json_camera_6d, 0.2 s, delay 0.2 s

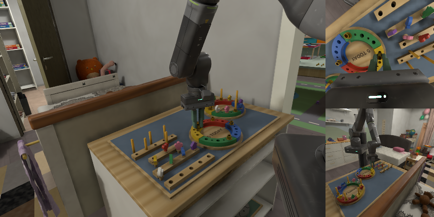R 132 59 744, 8 92 38, -97 17 -20, 14. Base. Camera 439, -9 -92 -39
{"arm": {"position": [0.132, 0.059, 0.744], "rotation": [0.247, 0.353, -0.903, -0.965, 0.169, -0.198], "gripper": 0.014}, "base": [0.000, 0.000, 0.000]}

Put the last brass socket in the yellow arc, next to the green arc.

{"arm": {"position": [0.133, 0.069, 0.750], "rotation": [0.247, 0.357, -0.901, -0.965, 0.170, -0.198], "gripper": 0.000}, "base": [0.000, 0.000, 0.000]}
